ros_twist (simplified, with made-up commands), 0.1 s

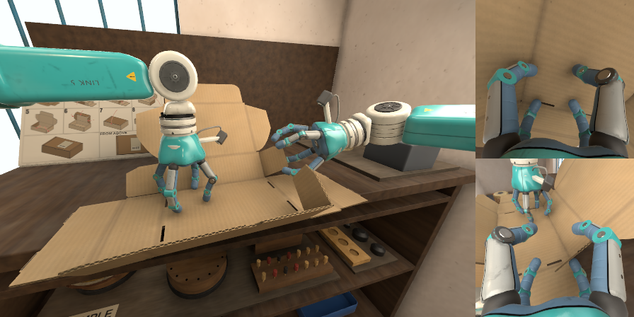R 520 -135 83, 12 94 -31, 68 -31 -67, 67, tips 0 -40 123, 40 0 124, 0 41 123, -40 0 123. L 475 72 15, 0 0 -100, -22 -98 0, 66, tips 0 40 123, 40 0 123, 0 -40 123, -40 0 123. Base. Head -5 21. Camera 169 -8 204, 93 -7 -35, -8 -100 0

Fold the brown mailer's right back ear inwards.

right_twist: {linear: {x: -0.023, y: 0.150, z: 0.004}, angular: {x: 0.00, y: 0.00, z: 0.00}}
right_gripper: {position: 0.066}
right_thumb: {thumb_x: 0.000, thumb_y: 0.000, thumb_z: 0.000}
right_index: {index_x: 0.000, index_y: 0.000, index_z: 0.000}
right_middle: {middle_x: 0.000, middle_y: 0.000, middle_z: 0.000}
right_ring: {ring_x: 0.000, ring_y: 0.000, ring_z: 0.000}
left_twist: {linear: {x: 0.000, y: 0.000, z: 0.000}, angular: {x: 0.00, y: 0.00, z: 0.00}}
left_gripper: {position: 0.063}
left_thumb: {thumb_x: 0.000, thumb_y: 0.000, thumb_z: 0.000}
left_index: {index_x: 0.000, index_y: 0.000, index_z: 0.000}
left_middle: {middle_x: 0.000, middle_y: 0.000, middle_z: 0.000}
left_ring: {ring_x: 0.000, ring_y: 0.000, ring_z: 0.000}
cmd_vel: {linear: {x: 0.000, y: 0.000}, angular: {z: 0.00}}
head: {pan: 0.00, tilt: 0.00}
